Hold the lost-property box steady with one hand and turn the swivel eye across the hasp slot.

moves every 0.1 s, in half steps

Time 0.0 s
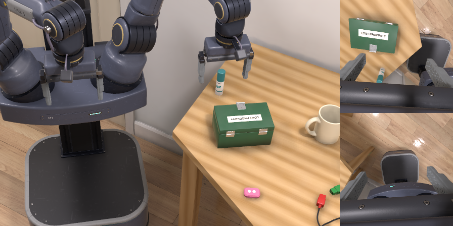C546 R450740489500600500402500482110e394694542 L542758530500600500402500482110e507691600

R498498501 L498498501500500500489
R509502506499496498500 L501500504
R523508514495488495500 L506506510500500500478
R544516523492480490500 L510512517
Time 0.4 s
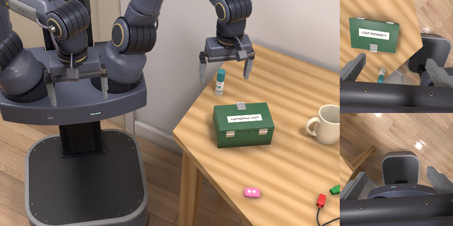C546 R454741491503600498403502476110e394694543 L544759531500600500402500482105e507691600

R563522531491474486500 L516516520500502500467
R570528535489470485500 L520520521
R574530536487468485500 L521522523500502500483
R572528535490468483500 L519520523
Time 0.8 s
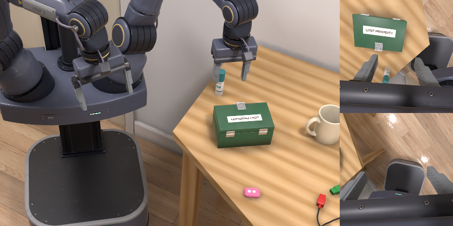C546 R470748498515599492412509454110e395693545 L548764536499600500401499484066e506691600

R570528535490468483500 L517520523499500498489
R572530535488468483500 L518524521
R574532536488468483500 L518524521500502500489
R572532535490468483500 L518524521
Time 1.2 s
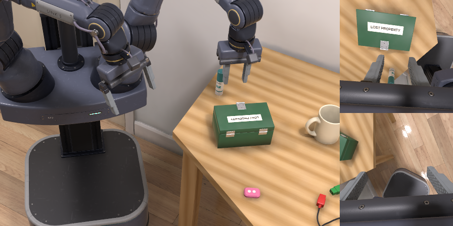C546 R487755505529595489427514433110e398693545 L553769540500600500401500484044e506691600

R570532535490468483500 L518524521500502500489
R569534537488468483500 L515524522
R569534537488468483500 L516524520500500498490
R567536536490468483500 L516526520
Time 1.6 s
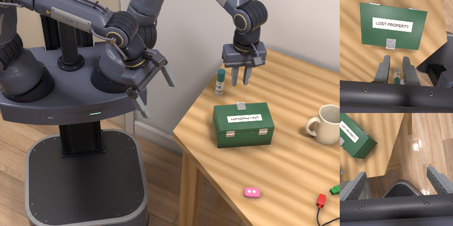C546 R503763513543590490448515416110e403696544 L557775545500600500401500485022e507691599

R566538534490468483500 L514526518500502500489
R566542534490468483500 L514526518
R566542536488468483500 L514528518500502500489
R564544535488468483500 L513530515
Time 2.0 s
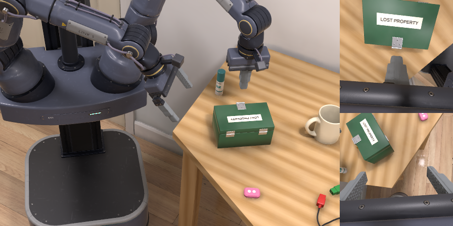C546 R518772521556583494472512405110e411700540 L561782548499600500401500486000e508692597

R562546535489468485500 L513530515
R560548533489468485500 L513530515
R560550533488468483500 L511530515
R553548529490470483500 L509528514500502498500
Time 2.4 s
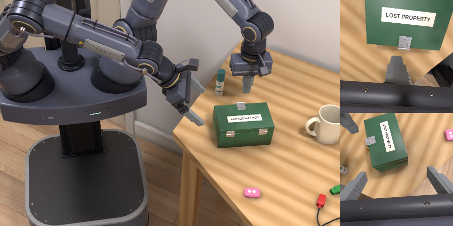C546 R532784528565576503498505400110e420708534 L564789551500600500401500486000e510692594

R545548527491474486500 L507526512
R534540520493480488500 L506520510
R522526513496486491500 L503514507
R508512508497492495500 L501506504498500500500
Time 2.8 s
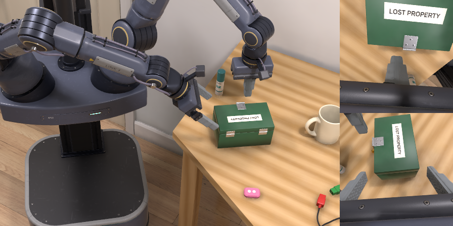C546 R539792531570571509512501401110e426717528 L565793552500600500401500487000e512693593

hold
R498500501 L498498501
hold
hold
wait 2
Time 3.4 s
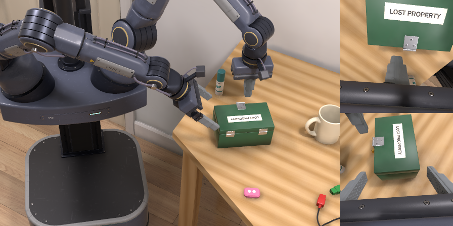C546 R539792531570571509512500401110e426718527 L565794552500600500401500487000e512693593

R495498503 L495496503
hold
hold
hold
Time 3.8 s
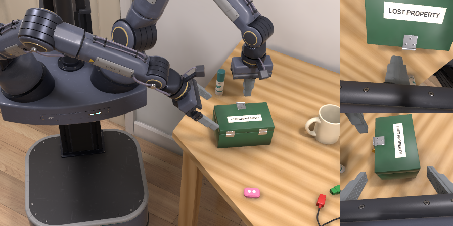C546 R539792532570571509512500401110e426718527 L565793553500600500401500487000e512693593

R508516502500498500500 L498502501
R520536503 L498506501
R526550502 L500514502
R524550504 L498518501
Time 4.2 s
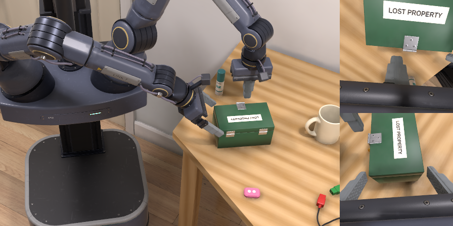C546 R543800532570571509513500401110e431723526 L565796553500600500401500487000e513693592

R518540504 L496520499
R511526505499500498478 L494520501
R503512503 L494520501
R500504502 L492520500
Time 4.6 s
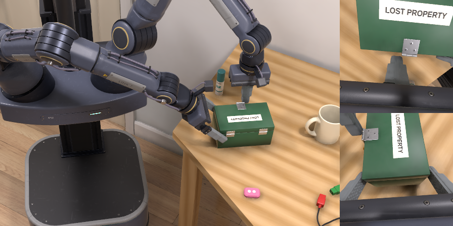C546 R546806532570570509513500401110e435728526 L564801552500600500401500487000e514694590

R498502501 L490520500
L488518499502500500500
L490512500
L490508500
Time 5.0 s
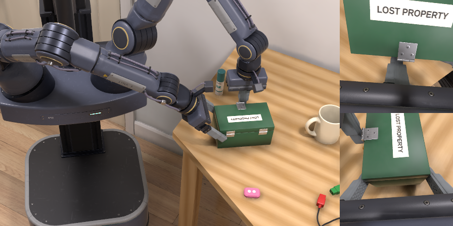C546 R546806532571570509513500401100e435728526 L562805552500600501401500487000e516695588

L490506500
L488504499
L485504501
L485504501
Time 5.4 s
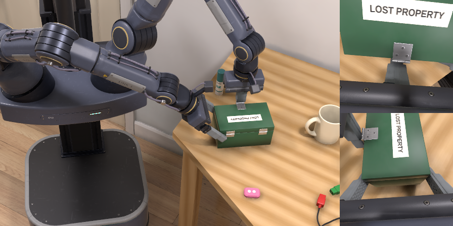C546 R546806532571570509513500401100e435728526 L560806552500600500401500487000e515694589

L487508501
L490510500
L492512500
L496510501
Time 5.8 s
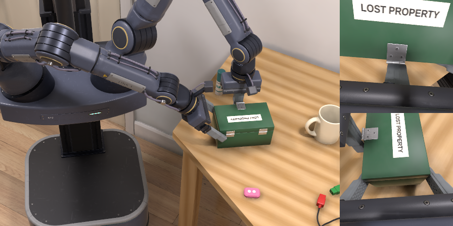C546 R546806532571570509513500401100e435728526 L559807552500600500401500487000e515694588

L500508502
hold
hold
R498498501500500500510 L501494502500500500515
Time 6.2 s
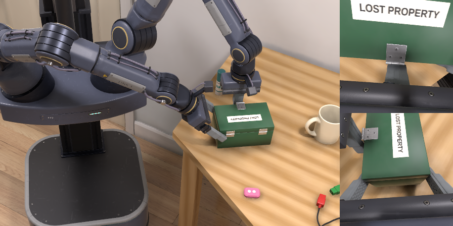C546 R546806532570570509513500401100e435728526 L559807552499600500401500487000e516695588

R498496501 L501480502500500500540
L501458504
R498494501 L498442508500500498540
R496492501 L500436510500500500540
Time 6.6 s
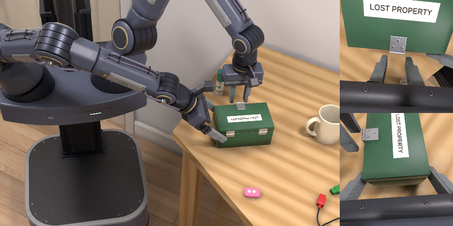C546 R546806532570570509513500401110e435728526 L559798553500600501401500487039e512693592

R494488501 L501432513500500500540
R486474499 L502434517500500500540
R478456499 L503436521500500500540
R472438497 L503440523500500500535
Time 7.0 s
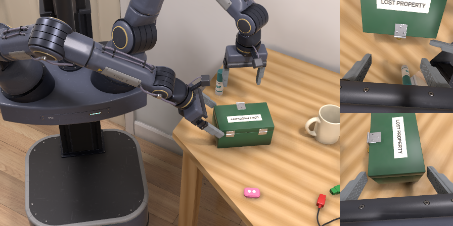C546 R542799532570570509513500401110e431724526 L560784556500600500401500488096e506691600

R466430496502502500500 L501448523
R463438489505510505500 L500462516
R463448483508520510500 L499476512
R465454484507524512500 L501488506
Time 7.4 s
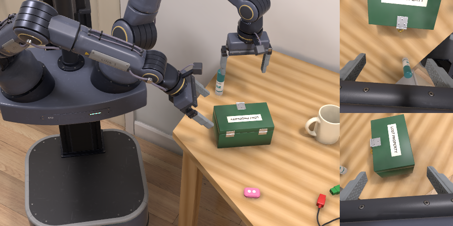C546 R535786529568573505502504400110e423714529 L561777559500600500401500488110e503690604

R465454484507524512500
R472466487506518510500
R479476491504512507500
R491488496
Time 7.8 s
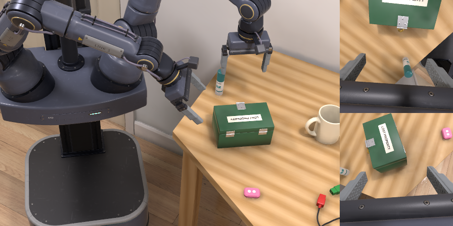C546 R530779526563578500490508401110e419707535 L561776559500600501401500487110e503690604

hold
R498498501
hold
hold
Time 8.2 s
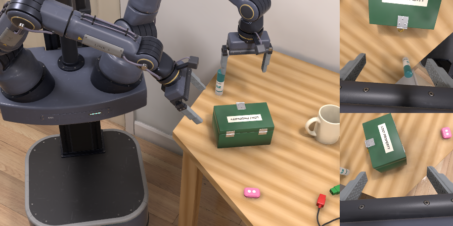C546 R530779526563578500490508401110e419707535 L561776559500600501401500487110e503690604

hold
hold
hold
hold
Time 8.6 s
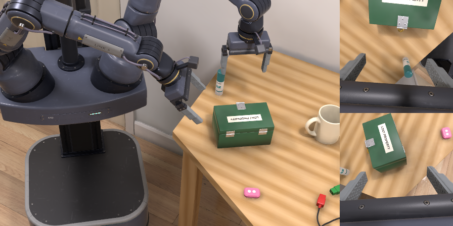C546 R530779526563578500490508401110e419707535 L561776559500600501401500487110e503690604

done
